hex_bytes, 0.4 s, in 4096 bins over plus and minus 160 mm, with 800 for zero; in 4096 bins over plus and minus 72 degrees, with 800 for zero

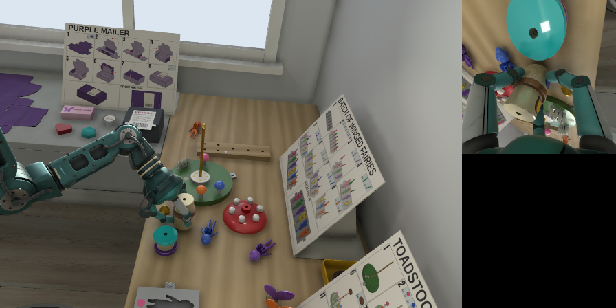R -63 745 757, 37 93 9, -64 18 75, 47, tips 0 -36 152, 19 11 151, -32 19 152. Base. Camera 785, 6 58 81, 100 -10 0

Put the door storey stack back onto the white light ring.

6487C44D2800800800C8B800800800800800800800800800800800800
